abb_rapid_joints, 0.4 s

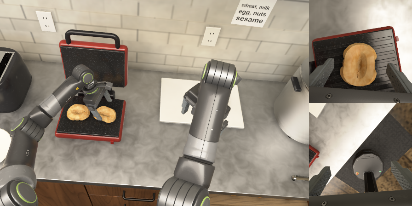R joints 119 -7 6 26 -116 32, 610 76 466, 0 0 -100, 0 -100 0, 110. L joints 27 56 76 -109 99 -60, 544 496 123, 17 -30 -94, -86 -50 0, 96. Torso joints 821. Camera 197 -105 1137, 43 39 -81, 74 -67 8
T_ROB_R: MoveAbsJ [119.1,-6.6,6.2,26.4,-116.1,32.3], vmax, fine, tool0;
T_ROB_R: g_MoveTo 110.0;
T_ROB_L: MoveAbsJ [27.2,55.8,76.5,-109.1,98.9,-60.4], vmax, fine, tool0;
T_ROB_L: g_MoveTo 96.0;
Set_torso [820.8];

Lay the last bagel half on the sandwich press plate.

T_ROB_R: MoveAbsJ [118.9,-6.6,6.6,26.4,-116.3,32.4], vmax, fine, tool0;
T_ROB_L: MoveAbsJ [21.3,62.8,94.6,-99.4,99.0,-45.8], vmax, fine, tool0;
T_ROB_L: g_MoveTo 110.0;
